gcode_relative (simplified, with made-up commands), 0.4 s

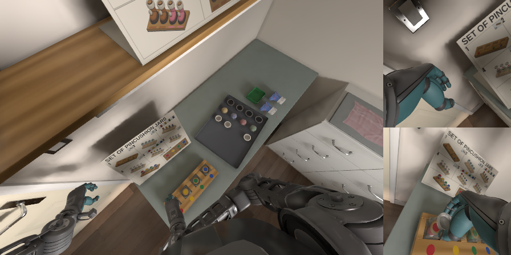R 114 116 111, 0 -1 -100, 99 11 0, 44, tips 15 16 124, 23 74 125, 6 75 125, -10 41 61. L 295 429 209, 0 2 -100, -96 -28 -1, 29, tips 15 -25 124, 24 -69 125, 6 -69 126, -10 -40 66. Base. Head -19 69. Camera 213 -18 872, 34 -12 -93, -33 -94 0

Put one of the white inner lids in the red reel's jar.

T1 G91 G1 X-1.7 Y4.3 Z-2.6 A-0.3 B0.1 C0.4 S29.5
T2 G91 G1 X0.0 Y0.0 Z0.0 A0.0 B0.0 C0.0 S29.4
